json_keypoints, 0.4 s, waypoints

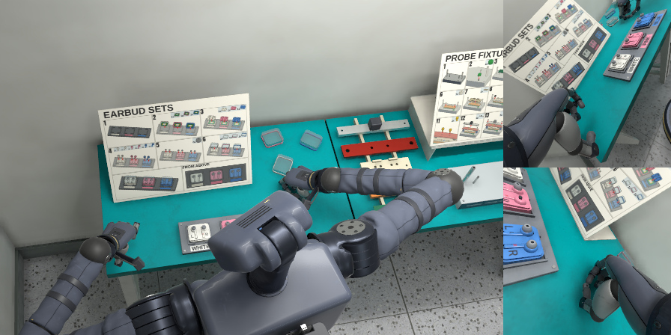R 429 -304 -3, 0 0 -100, 89 47 0, 1, tips 17 35 106, 19 57 108, 7 44 71, -10 40 63, -21 39 57. L 400 215 77, 0 0 -100, -74 67 0, 32, tips 16 -14 108, 16 -79 109, 6 -43 74, -10 -40 66, -21 -39 60. Base. Camera -299 273 1659, 44 -26 -86, -39 -92 7
{"right": {"points": [429.3, -304.4, 116.5, 419.9, -309.3, -3.4, 438.3, -299.6, -3.5], "thumb": [17.5, 34.7, 105.8], "index": [18.7, 57.3, 107.5], "middle": [6.7, 43.8, 71.3], "ring": [-9.6, 40.5, 63.1], "little": [-21.2, 39.1, 57.2]}, "left": {"points": [399.9, 215.7, 197.4, 380.6, 232.7, 77.4, 419.1, 197.6, 77.5], "thumb": [15.8, -14.4, 108.1], "index": [15.5, -79.5, 108.9], "middle": [6.4, -43.4, 74.2], "ring": [-10.1, -40.3, 66.0], "little": [-21.4, -39.1, 59.6]}, "base": [0.0, 0.0, 0.000]}

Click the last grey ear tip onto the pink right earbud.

{"right": {"points": [429.3, -304.4, 118.0, 420.1, -309.1, -2.0, 437.8, -299.8, -2.0], "thumb": [18.2, 35.9, 105.4], "index": [19.2, 55.5, 107.1], "middle": [6.6, 43.8, 69.2], "ring": [-9.6, 41.5, 60.8], "little": [-20.5, 39.6, 56.0]}, "left": {"points": [399.8, 215.7, 197.4, 380.7, 232.6, 77.4, 418.9, 197.8, 77.5], "thumb": [15.7, -14.2, 108.2], "index": [15.7, -79.1, 108.5], "middle": [6.4, -43.4, 74.3], "ring": [-10.2, -40.3, 66.1], "little": [-21.2, -39.3, 59.2]}}
